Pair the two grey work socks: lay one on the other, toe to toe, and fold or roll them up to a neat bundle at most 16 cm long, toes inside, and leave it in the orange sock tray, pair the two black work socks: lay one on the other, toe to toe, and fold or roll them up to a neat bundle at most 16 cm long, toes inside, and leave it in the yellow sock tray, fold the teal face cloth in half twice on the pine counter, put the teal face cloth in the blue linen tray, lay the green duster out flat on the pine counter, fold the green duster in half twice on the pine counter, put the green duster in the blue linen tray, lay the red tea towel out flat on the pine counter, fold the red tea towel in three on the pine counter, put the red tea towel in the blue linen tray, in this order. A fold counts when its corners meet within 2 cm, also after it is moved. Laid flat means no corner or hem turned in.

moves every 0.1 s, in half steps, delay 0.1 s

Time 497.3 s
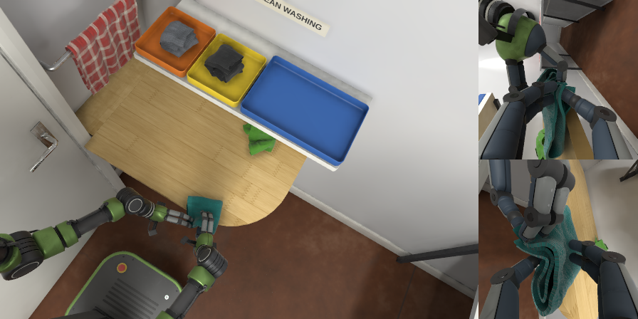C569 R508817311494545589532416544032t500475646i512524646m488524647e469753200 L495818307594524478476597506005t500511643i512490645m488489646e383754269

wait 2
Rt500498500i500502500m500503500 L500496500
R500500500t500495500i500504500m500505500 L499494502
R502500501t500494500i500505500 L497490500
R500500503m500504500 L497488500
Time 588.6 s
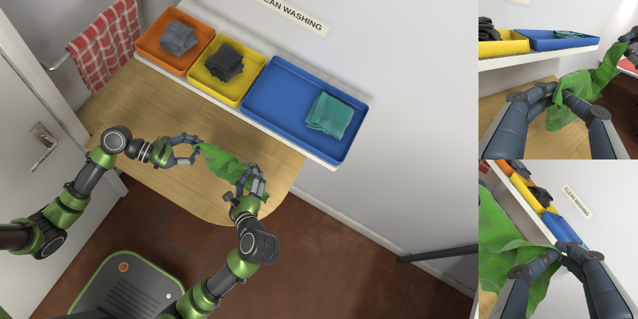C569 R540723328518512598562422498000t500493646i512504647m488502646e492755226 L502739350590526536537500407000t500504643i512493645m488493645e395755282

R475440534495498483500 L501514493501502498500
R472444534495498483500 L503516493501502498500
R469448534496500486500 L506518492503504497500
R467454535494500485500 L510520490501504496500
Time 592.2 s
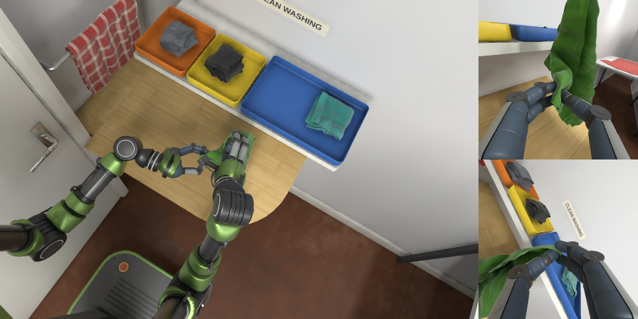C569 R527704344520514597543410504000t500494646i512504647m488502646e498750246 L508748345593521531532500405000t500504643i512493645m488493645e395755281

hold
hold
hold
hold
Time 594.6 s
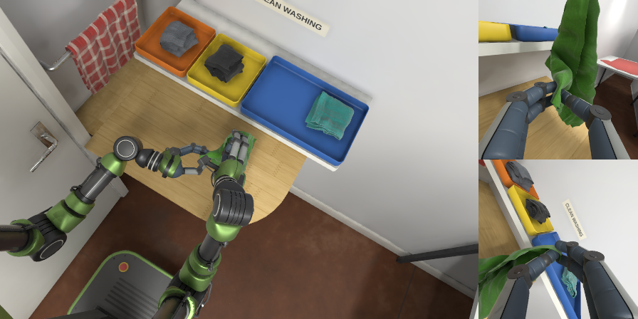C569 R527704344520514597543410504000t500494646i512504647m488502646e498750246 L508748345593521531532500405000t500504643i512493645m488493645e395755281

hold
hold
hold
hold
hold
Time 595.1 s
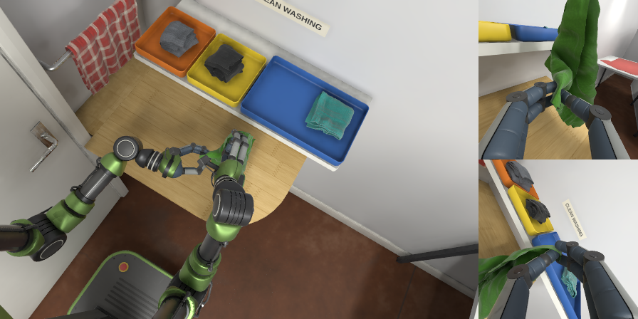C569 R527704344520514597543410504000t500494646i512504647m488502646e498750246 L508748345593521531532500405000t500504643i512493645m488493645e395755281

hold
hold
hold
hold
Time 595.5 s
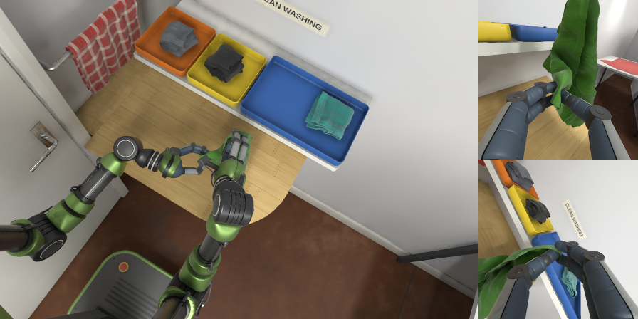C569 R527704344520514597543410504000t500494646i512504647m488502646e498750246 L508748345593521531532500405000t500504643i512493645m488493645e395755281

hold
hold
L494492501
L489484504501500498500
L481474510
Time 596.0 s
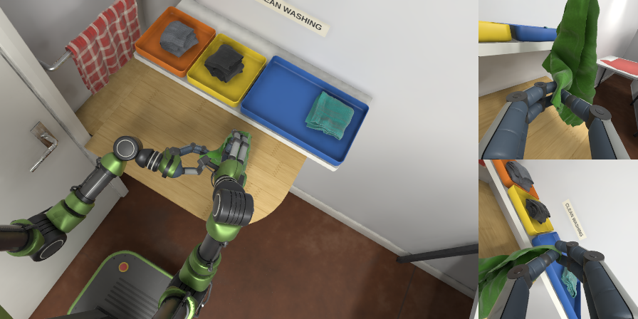C569 R527704344520514597543410504000t500494646i512504647m488502646e498750246 L508748346593521531532500405000t500504643i512493645m488493645e395755281

L476464514
L469454519
L465448521
L460444524501500498500
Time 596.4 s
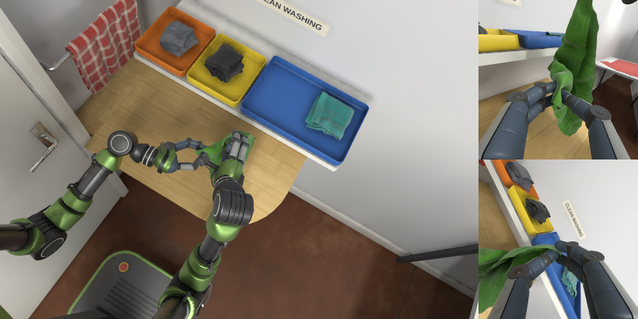C569 R527704344520514597543410504000t500494646i512504647m488502646e498750246 L504742348593520531532500405000t500504643i512493645m488493645e395755282

L460442524
L460440524
L460440524
L460440524501500498500
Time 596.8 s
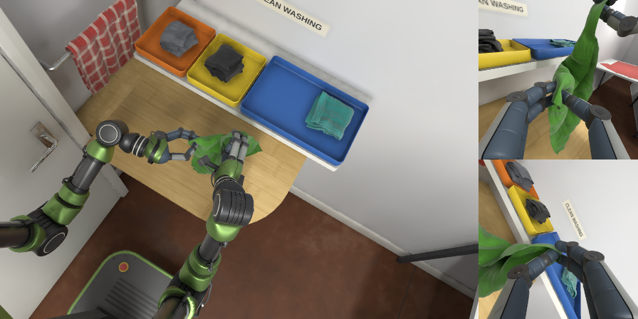C569 R527704344520514597543410504000t500494646i512504647m488502646e498750246 L498733352593520531532500405000t500504643i512493645m488493645e395755285

L460440524
L460440524
L460440524500500497500
L458440523
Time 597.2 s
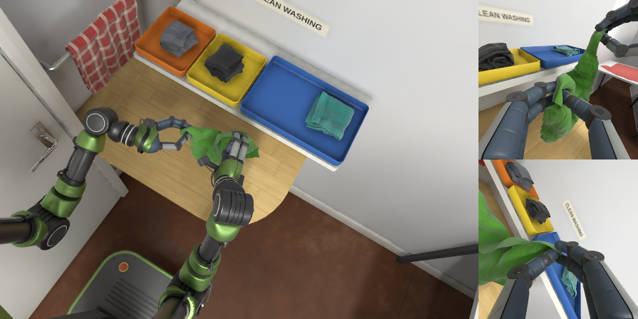C569 R526704344520514597543410504000t500494646i512504647m488502646e498750246 L492725356593519531532500405000t500504643i512493645m488493645e396754288

L459440526
L460442524501500498500
L460442524
L464446522501500498500
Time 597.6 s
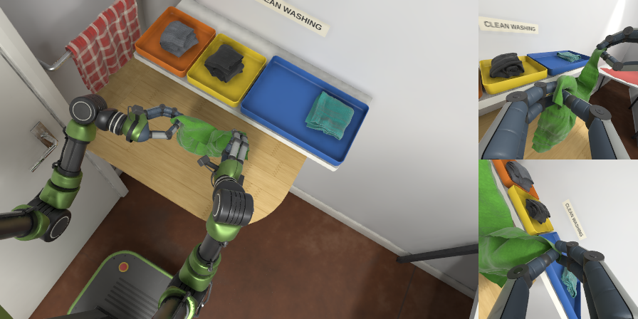C569 R526704344520514597543410504000t500494646i512504647m488502646e498750246 L485715361593518531532500405000t500504643i512493645m488493645e397752295

L466450519
L472458516
L478468511
hold
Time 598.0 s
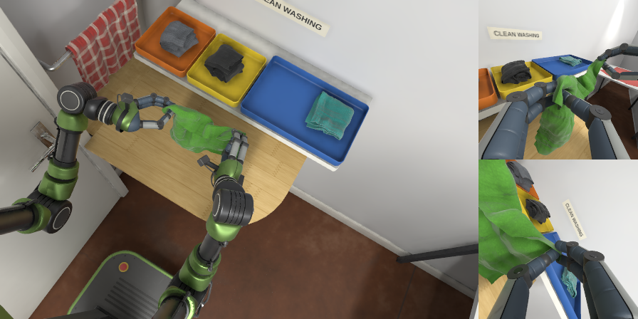C569 R526704344520514597543410504000t500494646i512504647m488502646e498750246 L481708364593518531532500405000t500504643i512493645m488493645e397751300

L493490502
hold
hold
hold
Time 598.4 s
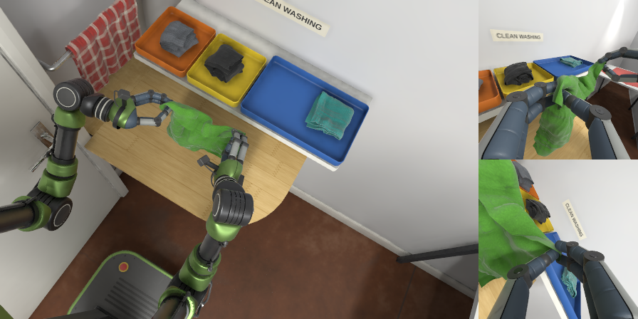C569 R526704344520514597543410504000t500494646i512504647m488502646e498750246 L480707364593518531532500405000t500504643i512493645m488493645e397751300

hold
hold
hold
hold
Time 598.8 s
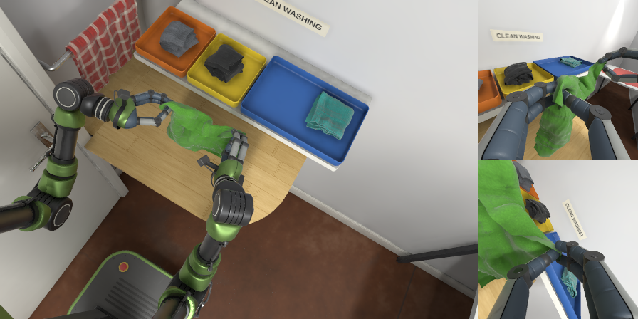C569 R526704344520514597543410504000t500494646i512504647m488502646e498750246 L480707364593518531532500405000t500504643i512493645m488493645e397751300

hold
hold
hold
hold
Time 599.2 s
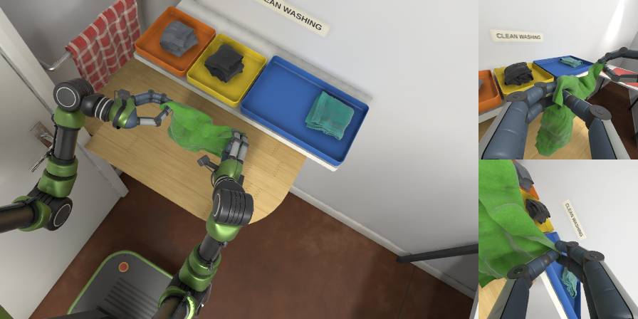C569 R526704344520514597543410504000t500494646i512504647m488502646e498750246 L480707364593518531532500405000t500504643i512493645m488493645e397751300

hold
hold
hold
hold
hold
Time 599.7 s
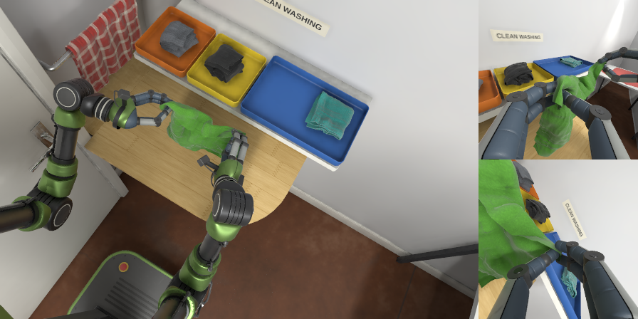C569 R526704344520514597543410504000t500494646i512504647m488502646e498750246 L480707364593518531532500405000t500504643i512493645m488493645e397751300

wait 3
R498508499498498499500 L497504500500498500500
R498518499498496496500 L495512503500496500500
R499532502496494492500 L494524508500494500500
R497544503494492488500 L494536513499490502500
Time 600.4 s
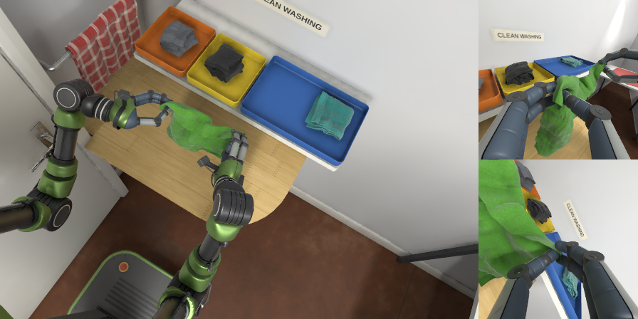C569 R526706344519514597542409505000t500494646i512504647m488502646e498750245 L480708365593518532533500406000t500504643i512493645m488493645e397751300

R498556509493488487500 L492546519499488502500
R498566512493486484500 L491552524500486503500
R500572516491486482500 L493554528500484503500
R502572517492486481500 L494556529499482504500
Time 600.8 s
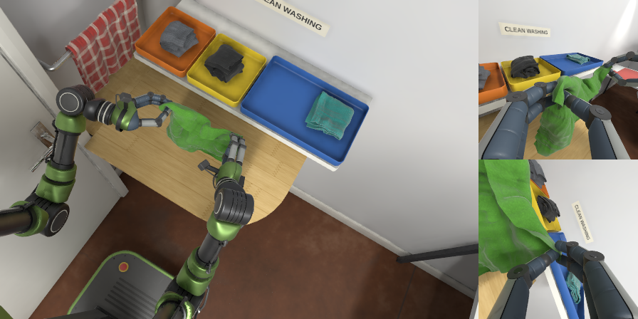C569 R526716346514517598533406511000t500494646i512504647m488502646e495752241 L478716369590519539540500408000t500504643i512493645m488493645e395752295

R503572518491486482500 L497556529497482503500
R505570519491486482500 L500556528497484503500
R508568522493488484500 L502554530499484502500
R510568526494490488500 L503554531500484503500
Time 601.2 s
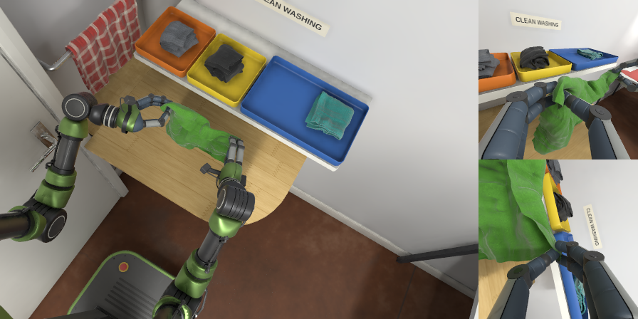C569 R527726349509520598524404517000t500494646i512504647m488502646e494753239 L478724373586521546547500412000t500504643i512493645m488493645e394753293

R513566529496490489500 L505554532500484503500
R515564533496490489500 L507552536499484504500
R517562537496490489500 L508550538497484503500
R520560539496492489500 L510548539497484503500
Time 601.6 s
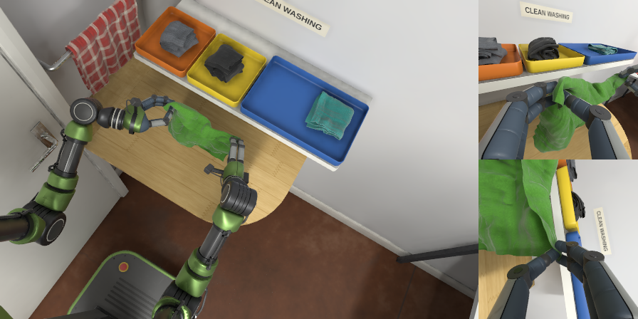C569 R529738355504522598516404521000t500494645i512504647m488502646e494753239 L479733380581522554555500417000t500504643i512493645m488493645e393754291

R520556539496492489500 L511546537499486502500
R519550536496492492500 L512540533499488502500
R516538531498494493500 L510532526499490502500
R512528523498496496500 L508522519499492502500
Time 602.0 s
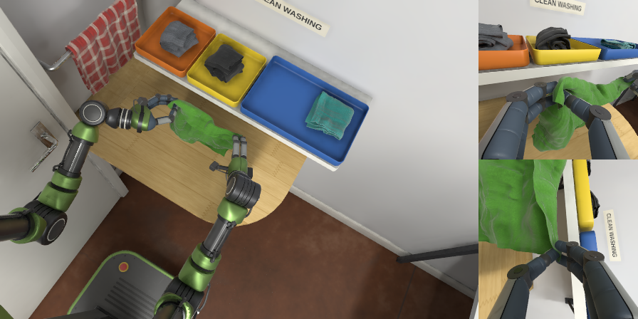C569 R532746361501524597511403523000t500494645i512504647m488502646e495752242 L481740386577524559561500421000t500504643i512493645m488493645e394754291

R507516513 L504514511
hold
hold
hold
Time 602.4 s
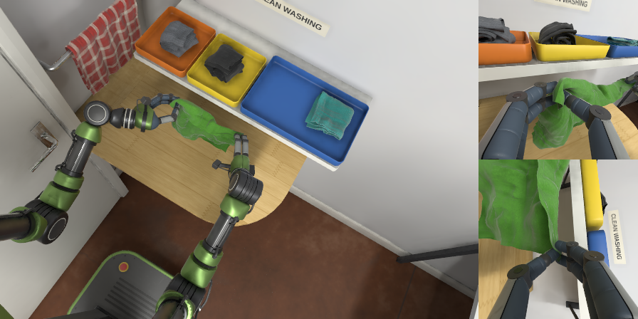C569 R533748363500524597509403524000t500494645i512504647m488502646e496751243 L482742387576524561562500422000t500504643i512493645m488493645e394753292

hold
hold
hold
hold
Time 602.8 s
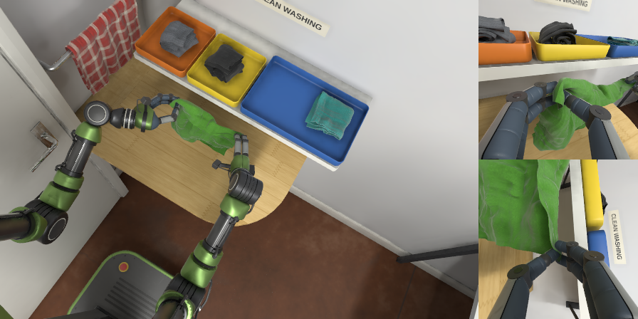C569 R533749363500524597509403524000t500494645i512503647m488502646e496751243 L482742387576524561562500422000t500504643i512493645m488493645e394753292

hold
hold
hold
hold
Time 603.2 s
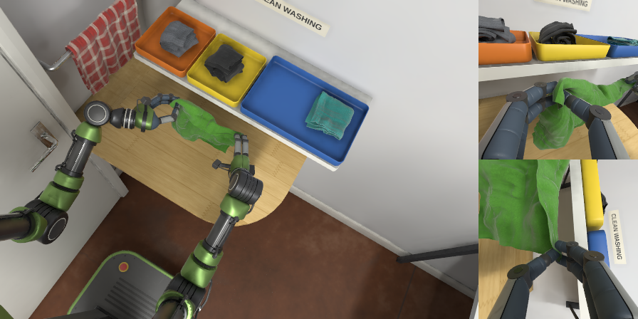C569 R533749363500524597509403524000t500494645i512503647m488502646e496751243 L482742387576524561562500422000t500504643i512493645m488493645e395753292

hold
hold
hold
hold
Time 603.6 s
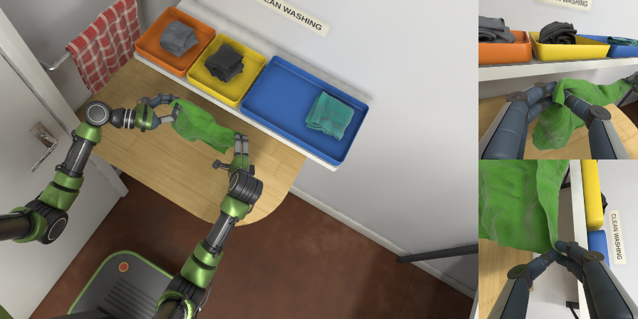C569 R533749363500524597509403524000t500494645i512503647m488502646e496751243 L482742387576524561562500422000t500504643i512493645m488493645e394753292

hold
hold
R503502505501500498500 L503500505
R510506513 L509502515
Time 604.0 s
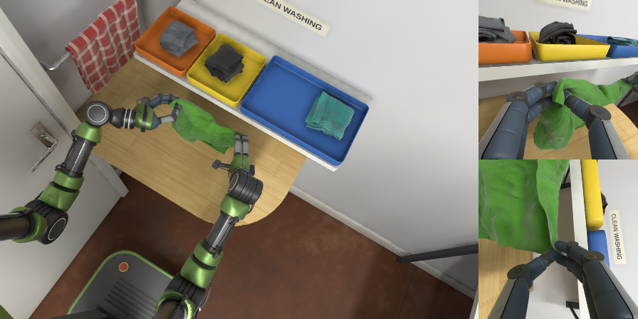C569 R533749363500524597509403524000t500494645i512503647m488502646e496751243 L482742387576524561562500422000t500504643i512493645m488493645e394753292

R517512524501500496500 L517506527501498498500
R522518533502500494500 L522512536
R524526537502500494500 L524518543503498497500
R525532539503500493500 L524522543503496497500
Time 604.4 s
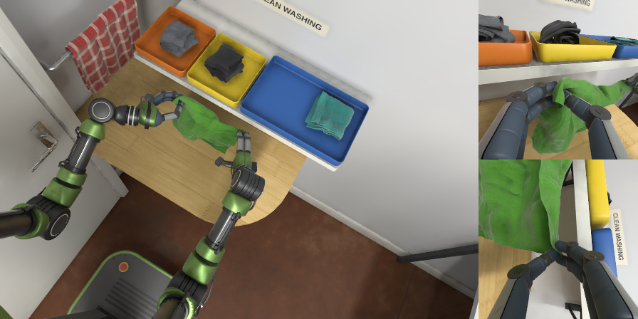C569 R536751367501523597507403523000t500494645i512503647m488502646e497750245 L484744392576524561563500422000t500504643i512493645m488493645e396753294

R522536533502500491500 L523526539
R520538526502500491500 L518530532503496497500
R513540519502500491500 L512532523
R507542511503500493500 L507536513501496498500
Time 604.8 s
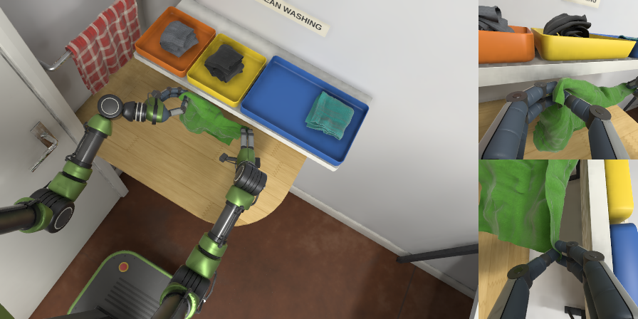C569 R540757373501522598503402522000t500494645i512503647m488502646e499749248 L488749399575521563564500423000t500504643i512493645m488493645e399751300

R500544500499500494500 L502540501500498500500
R495546491 L498542493499498502500
R490548481496500499500 L491546485497500503500
R486548473494500501500 L489548478496500505500
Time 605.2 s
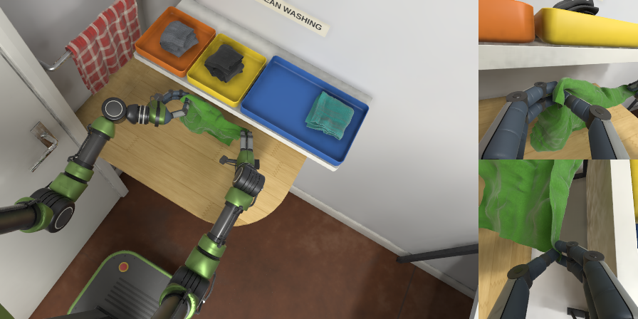C569 R539765373502522598500402522000t500494645i512503647m488502646e498750247 L488755399574522563565500424000t500504643i512493645m488493645e398751299

R483546471493500499500 L485550475495500506500
R482544468490498500500 L486546473495498506500
R482538468490498500500 L484542472494496508500
R481536466490498500500 L484540469494496508500
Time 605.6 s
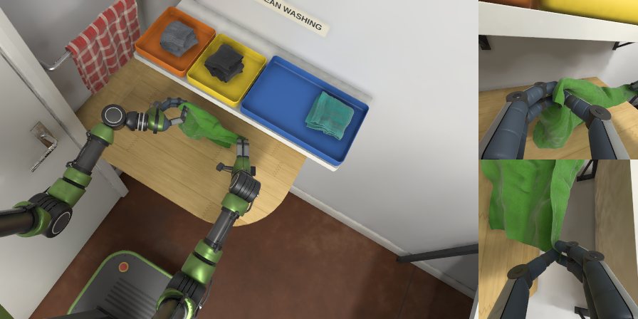C569 R537772368501527596500404527000t500494645i512503647m488502646e496751243 L486763395573526563566500425000t500504643i512493645m488493645e397752295

R479536462490498500500 L482538468494496508500
R477534461490496500500 L479538465494498508500
R476534460490496500500 L479536465494498508500
R476532460492496501500 L478536464494498508500
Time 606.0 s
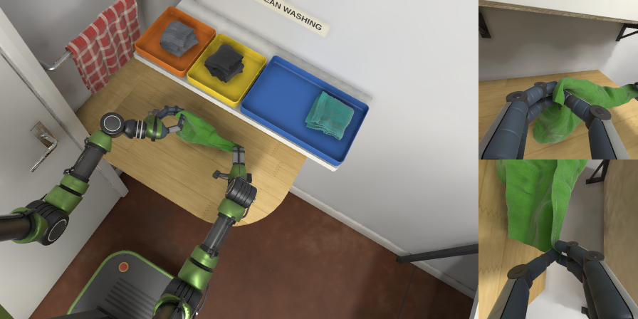C569 R534777363500531595500405531000t500494645i512503647m488502646e494752240 L484768391571531564567500426000t500504643i512493645m488493645e395754291

R476532457492496501500 L478536464494496508500
R476532457490496500500 L477534461494496508500
R476530457490496500500 L477534461492496506500
R476530457490496500500 L476534460492496506500
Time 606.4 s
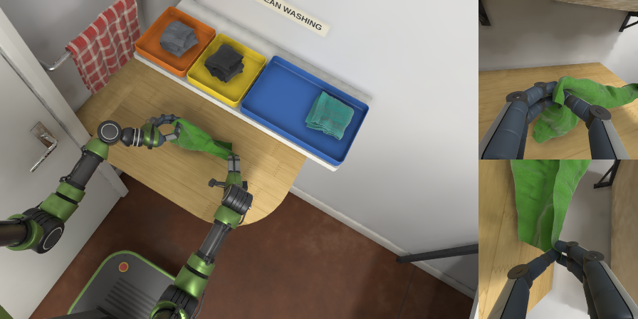C569 R531782357498536593499407536000t500494645i512503647m488502646e492754235 L480774385568536564568500427000t500504643i512493645m488493645e392755286

R476530457490496500500 L477532461495496506500
R476532457490498500500 L477534461495498506500
R476530457490498500500 L477534461494498508500
R476532457490498500500 L477536461494498508500
